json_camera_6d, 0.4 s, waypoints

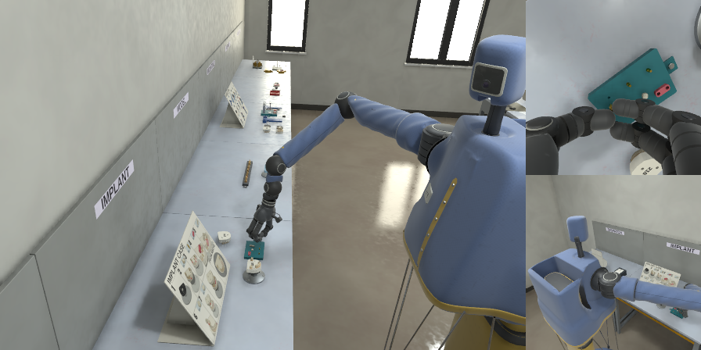R -21 288 1874, -24 89 38, -65 15 -75, 0, tips 0 -9 158, 15 8 160, -15 7 159. Base. Camera 1139, 4 -89 -45
{"arm": {"position": [-0.021, 0.288, 1.874], "rotation": [0.723, 0.430, -0.541, -0.647, 0.147, -0.748], "gripper": 0.000, "thumb": [0.000, -0.009, 0.158], "index": [0.015, 0.008, 0.160], "middle": [-0.015, 0.007, 0.159]}, "base": [0.000, 0.000, 0.000]}

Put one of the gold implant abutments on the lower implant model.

{"arm": {"position": [-0.021, 0.249, 1.829], "rotation": [0.702, 0.440, -0.560, -0.668, 0.134, -0.732], "gripper": 0.000, "thumb": [0.000, -0.008, 0.157], "index": [0.015, 0.008, 0.159], "middle": [-0.015, 0.007, 0.159]}, "base": [0.000, 0.000, 0.000]}
